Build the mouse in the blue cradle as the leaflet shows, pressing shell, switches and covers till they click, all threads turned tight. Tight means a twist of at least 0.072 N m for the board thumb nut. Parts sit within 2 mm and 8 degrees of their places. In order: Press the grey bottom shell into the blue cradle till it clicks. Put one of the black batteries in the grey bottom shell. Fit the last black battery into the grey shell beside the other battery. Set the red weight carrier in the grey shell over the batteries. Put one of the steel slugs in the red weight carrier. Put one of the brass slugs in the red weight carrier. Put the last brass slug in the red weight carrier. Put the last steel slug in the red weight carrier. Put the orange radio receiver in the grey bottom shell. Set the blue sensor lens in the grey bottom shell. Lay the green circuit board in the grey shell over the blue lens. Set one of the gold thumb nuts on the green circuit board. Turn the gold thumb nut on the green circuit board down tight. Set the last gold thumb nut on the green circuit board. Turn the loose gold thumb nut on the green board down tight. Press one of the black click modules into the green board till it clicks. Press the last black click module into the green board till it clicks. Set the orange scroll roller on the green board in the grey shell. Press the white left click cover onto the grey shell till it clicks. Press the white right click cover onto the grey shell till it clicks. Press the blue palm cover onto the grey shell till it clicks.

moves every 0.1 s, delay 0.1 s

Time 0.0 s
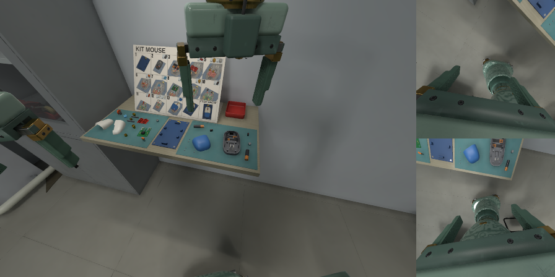C545 R508535306500600500599500516110e579493298 L424556287499600499599501516110e375502235 E491545

hold
R500496499 L500496499
R500488498e500491497 L500488498e499495499
R501480497501500500500e500482494 L501480498501500500500e499488499
R501475497e500477492 L501476498e500483499
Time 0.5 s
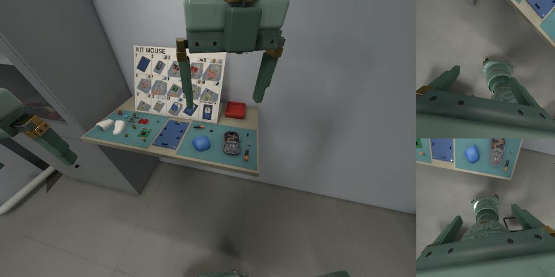C545 R508533307500600501599500516110e579493298 L424554288500600500599501516110e375503236 E491545

R500478499e499479493 L500477498e501483500
R500483502e499481495 L500482501e501485501
R500489503499500500500e500486497 L500490502499500500500e500489503
R500497501 L500498501e499497503
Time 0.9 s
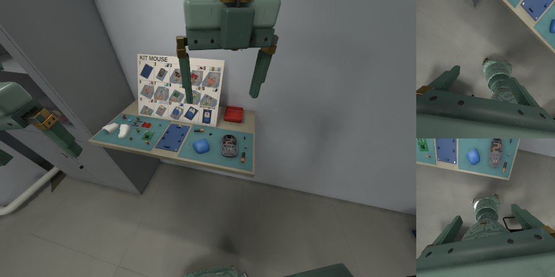C545 R507534311500600501599500516110e578494300 L423555292499600500599501516110e374506240 E491545

Le499502501
hold
hold
hold
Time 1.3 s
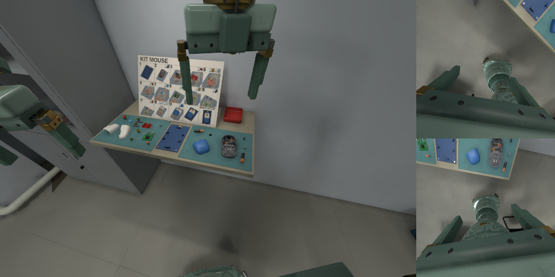C545 R507535312500600500599500516110e578494300 L423556293499600499599501516110e374506241 E491545

hold
L500500500
L501502501500501499500
L502505501500502498500e498507504
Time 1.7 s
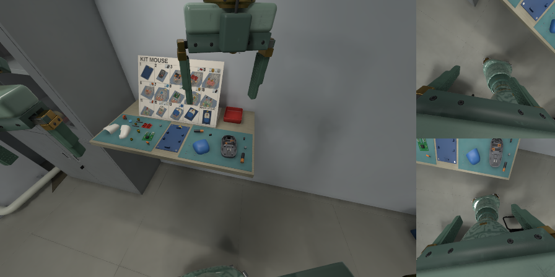C545 R507535312500600500599500516110e578494300 L423557293500600499599500515110e374507241 E491545

L502507502500503498500e496512506
L502509503500504498500e495516507
L502511503500504497500e495519507
L502512503500504496500e494520505
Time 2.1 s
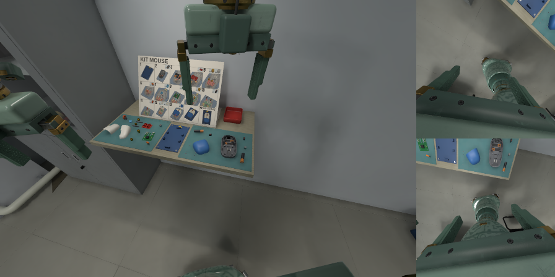C545 R507535312500600500599500516110e578494300 L424561295503600499599497510110e372513244 E491545

L501513503500504496500e494522505
L499515503501503496500e494526504
L497517503501503496500e493528501
L494517502501502496500e493528499
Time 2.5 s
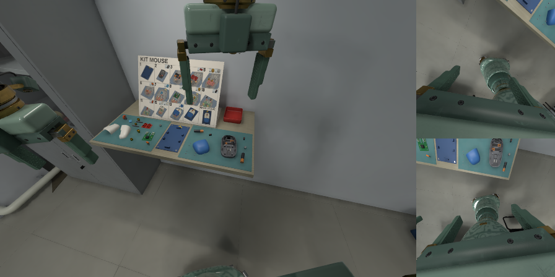C545 R507535312500600500599500516110e578494300 L424566296509600499599491505110e370521245 E491545

Re500501501 L492517501501501497500e494528496
L490519500501500497500e495527493
L487519499501499498500e494526488
L484519498501498499500e495525487
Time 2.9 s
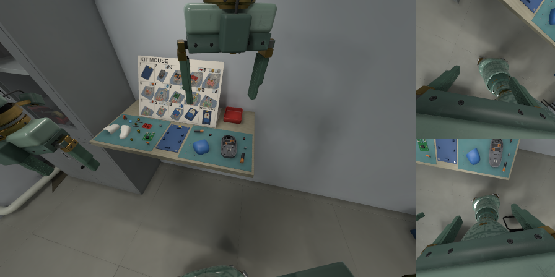C545 R507535312500600500599500516110e578494301 L419576297514599500599486504110e367537242 E491545

L482518497501497500500e497521487
L480517495500497501500e496518483
L479516493500497502500e497515483
L478515492500496503500e498512483
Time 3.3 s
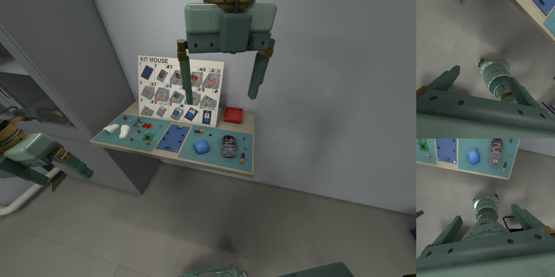C545 R507535312500600500599500516110e578494301 L411583295513599501599487508110e365545235 E491545

L478513492500497504500e499509485
L480511492499497504500e499505487
L480510492499497505500e498504485
L482508492499498505500e499502488
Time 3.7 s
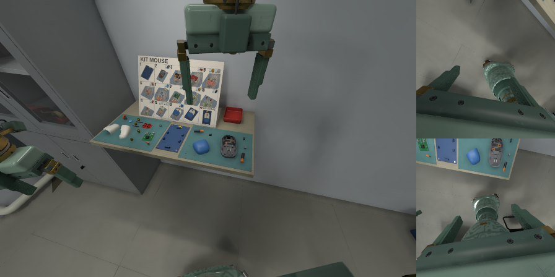C545 R507535312500600500599500516110e578494301 L401589291507600501599493513110e364548228 E491545

L485506492499499504500e499502489
L487504494500499504500e499502490
L490503495500499503500
L493502496499499502500
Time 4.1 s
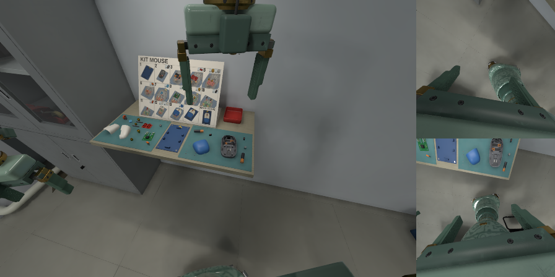C545 R507535312500600500599500516110e578494301 L395591289501600501599499515110e364548224 E491545

hold
L499500499
hold
hold
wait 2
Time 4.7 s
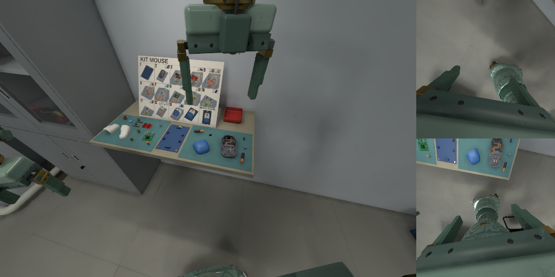C545 R507535312500600500599500516110e578494301 L394591288500600500599500515110e364547224 E491545

L501499500
hold
hold
L500499499
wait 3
R499501499499501501500
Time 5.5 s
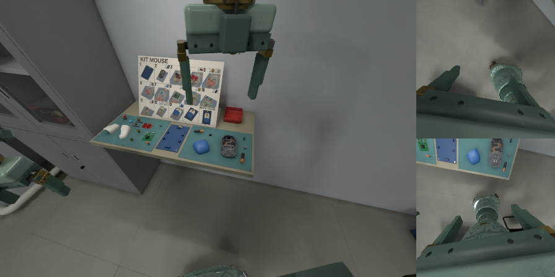C545 R507535312500600500599500516110e578494301 L395591288500600500599500515110e364547224 E491545

R497502497497502503500e503503501
R495504495495504506500
R493505494493506508500e507508504
R491505492491507510500e509509504
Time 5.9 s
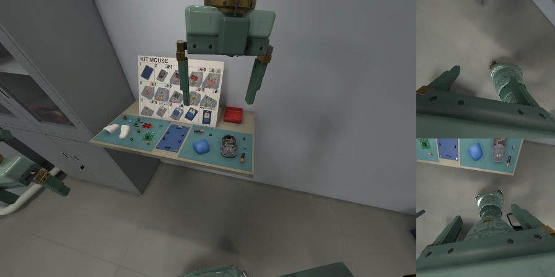C545 R505537310492599493599509510110e580496302 L395591288500600500599500515110e364547224 E491545

R489504489488510512500e512513505
R487502487485512514500e514517506
R485500485481515516500e517520506
R483495484477518517500e518523506
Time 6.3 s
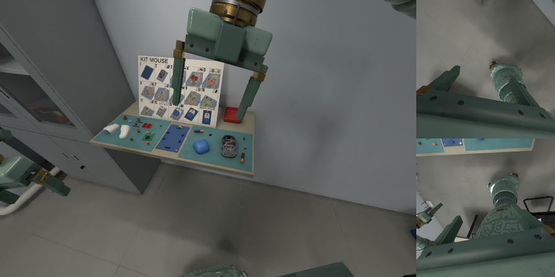C545 R499538305469592475595529488110e586503304 L395591288500600500599500515110e364547224 E491545

R482489485473521517500e518526506
R482483487468523517500e520527504
R483476492463526517500e523530502
R486470499457528516500e524532500
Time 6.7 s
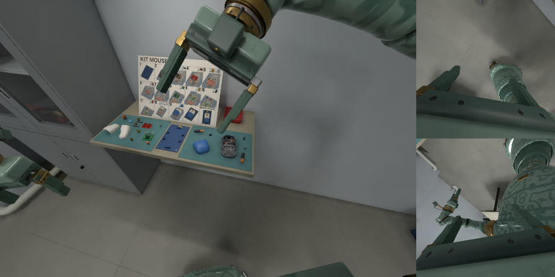C545 R491531300436562455574533442110e594515306 L395591288500600500599500515110e364547224 E491545

R491464508451529515500e525532497
R496462519446530514500e526530493
R503462532441530512500e528533490
R511467545436529512500e526533488
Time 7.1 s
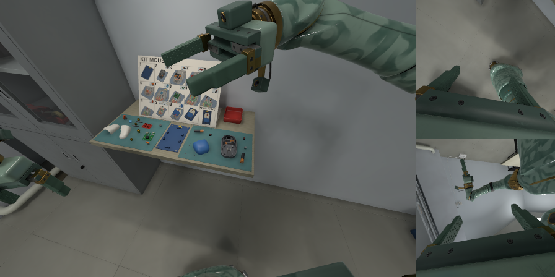C545 R489515308409511461536480409110e605528303 L395591288500600500599500515110e364547224 E491545

R520477557432528512500e527531484
R530490567429526513500
R538506570428525514500
R545525570427524514500
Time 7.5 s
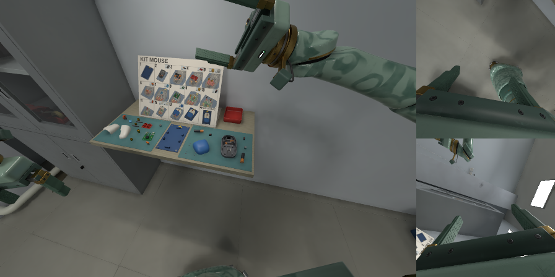C545 R499509332403477503519414453110e614537298 L395591288500600500599500515110e364547224 E491545

R552544565426524515500
R557560555427525517500
R560574541429527517500e521514470
R561583523432528516500e519506470
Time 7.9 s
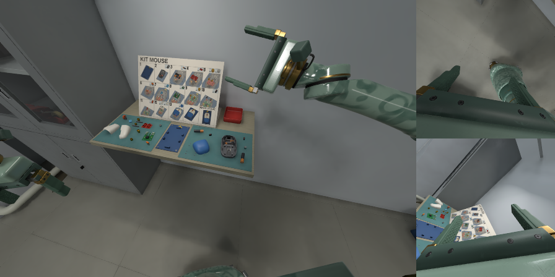C545 R525535360422498563545429553110e626547283 L394591288500600500599500515110e364547224 E491545

R562586505436530514500e518502470
R560582488443530510500e516498471
R558569476452527504500e514496471
R557556466458524498500e512491473
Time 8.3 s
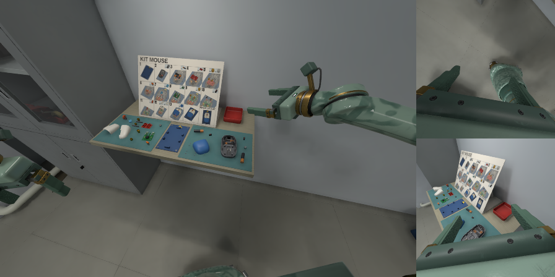C545 R548566359447543573577488563110e632547273 L395591288500600500599500515110e364547224 E491545

R552546457463520494500e509489475
R547538452466518492500
R540529450470515492500
R535520450473512491500
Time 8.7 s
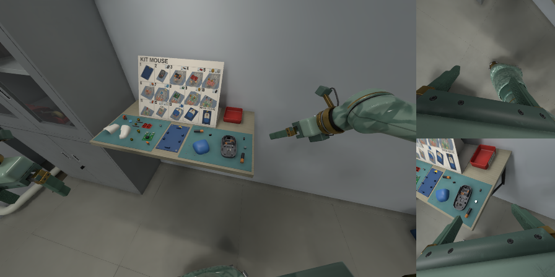C545 R572587337473584548593510535110e637540259 L395591288500600500599500515110e364547224 E491545

R530514451475509491500
R526509454477507491500e502485489 Le500500501
R523504458480506491500
R519501463483505492500
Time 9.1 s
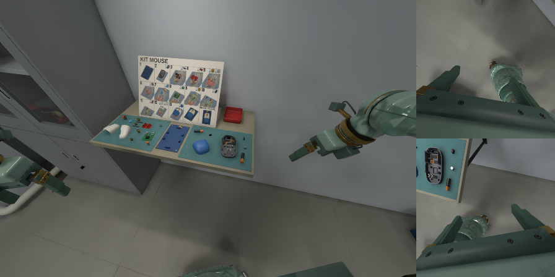C545 R584592317489598519598507520110e638534253 L395591288500600500599500515110e364547224 E491545

R515498470486503493500
R512498476489502494500
R510498481492501495500
R506498487494501497500
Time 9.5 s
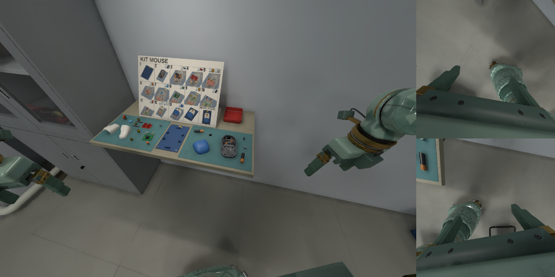C545 R589591306499600503599501516110e638530251 L395591288500600500599500515110e364547224 E491545

R503498493
R501499498499500499500
hold
hold
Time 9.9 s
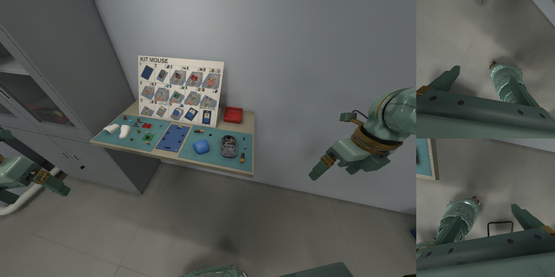C545 R590591305500600500599500515110e638530251 L395591288500600500599500515110e364547224 E491545

hold
B501501499
B504505496
R500500500 B509510492
B513514487
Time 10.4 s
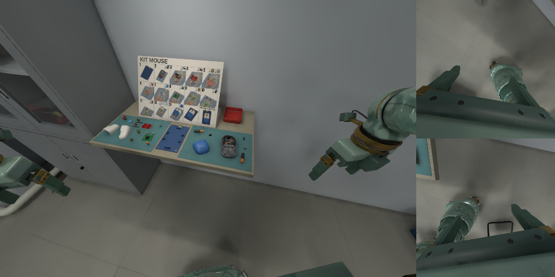C545 R590591305500600500599500515110e637530251 L394590288500600500599500515110e363547225 E491545

B517518483
B521522480
B524525478
B526528475
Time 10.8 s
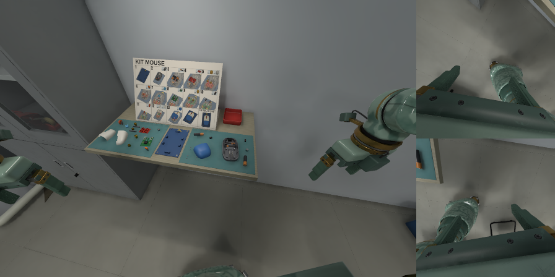C545 R590591305500600500599500515110e636530251 L394591288500600500599500515110e362547226 E491545

B528530473
B530531472
B531532471
B531532471
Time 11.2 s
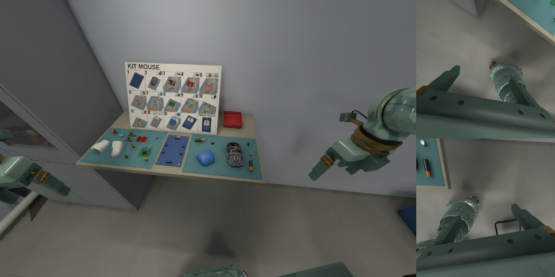C545 R590591305500600500599500515110e636530251 L394591288500600500599500515110e362547227 E491545

B530531472
B528530473
B527528474
B525526476
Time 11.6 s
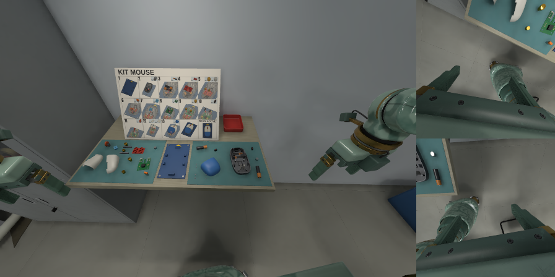C545 R590591305500600500599500515110e638530251 L395591288500600500599500515110e364547224 E491545

B522523480
B518519483
B514515486
B510511490
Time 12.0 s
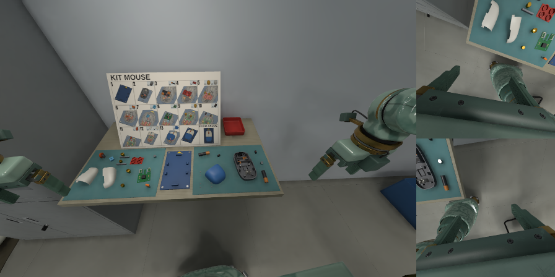C545 R590591305500600500599500515110e638530250 L395591288501600500599500515110e363547225 E491545

B505506495
hold
hold
hold
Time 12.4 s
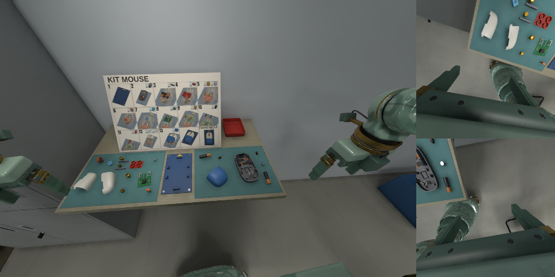C545 R590591305500600500599500515110e638530251 L395591288500600500599500515110e364547224 E491545

hold
hold
hold
hold
